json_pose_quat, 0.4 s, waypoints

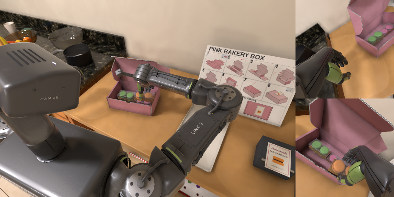R 488 7 128, -4 14 -99, 98 21 -1, 45, tips 15 15 124, 21 75 125, 4 75 126, -12 75 122, -28 90 109. L 428 345 144, -3 -19 -98, -99 16 -1, 23, tips 15 -27 124, 21 -66 125, 4 -66 125, -13 -67 121, -28 -69 109. Base. Camera -79 -308 714, 64 33 -69, 40 -92 -7
{"right": {"position": [0.488, 0.007, 0.128], "rotation": [0.062, -0.626, -0.776, -0.042], "gripper": 0.045, "thumb": [0.015, 0.015, 0.124], "index": [0.021, 0.075, 0.125], "middle": [0.004, 0.075, 0.126], "ring": [-0.012, 0.075, 0.122], "little": [-0.028, 0.090, 0.109]}, "left": {"position": [0.428, 0.345, 0.144], "rotation": [0.073, 0.646, -0.757, 0.066], "gripper": 0.023, "thumb": [0.015, -0.027, 0.124], "index": [0.021, -0.066, 0.125], "middle": [0.004, -0.066, 0.125], "ring": [-0.013, -0.067, 0.121], "little": [-0.028, -0.069, 0.109]}, "base": [0.000, 0.000, 0.000]}

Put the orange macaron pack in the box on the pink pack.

{"right": {"position": [0.535, 0.042, 0.076], "rotation": [0.061, -0.669, -0.739, -0.047], "gripper": 0.030, "thumb": [0.015, 0.024, 0.123], "index": [0.021, 0.071, 0.125], "middle": [0.004, 0.072, 0.125], "ring": [-0.013, 0.073, 0.121], "little": [-0.027, 0.090, 0.109]}, "left": {"position": [0.427, 0.345, 0.144], "rotation": [0.074, 0.646, -0.757, 0.066], "gripper": 0.024, "middle": [0.004, -0.067, 0.126]}}
